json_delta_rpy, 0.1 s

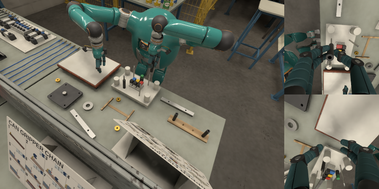R 487 -173 153, 0 -1 -100, -93 -37 1, 45, tips 0 -31 146, 12 31 147, -12 31 147. L 387 113 217, 0 1 -100, 99 -13 0, 7, tips 0 12 145, 12 -12 146, -12 -12 147. Base. Camera 1024 277 765, -59 -19 -79, -40 91 8

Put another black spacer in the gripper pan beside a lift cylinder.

{"left": {"position": {"x": -0.1, "y": -0.5, "z": -2.5}, "rotation": {"roll": 0.0, "pitch": 0.0, "yaw": -0.3}, "grip": 0.00}}
